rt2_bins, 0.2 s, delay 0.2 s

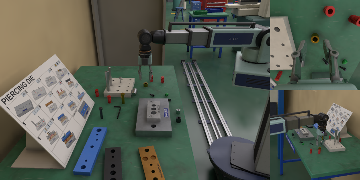R 599 333 58, 0 0 -100, -94 -34 0, 40. Base. Camera 175 1352 556, 39 -80 -46, -91 -42 -4

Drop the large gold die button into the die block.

0 128 128 119 128 128 128 156 128 128 128
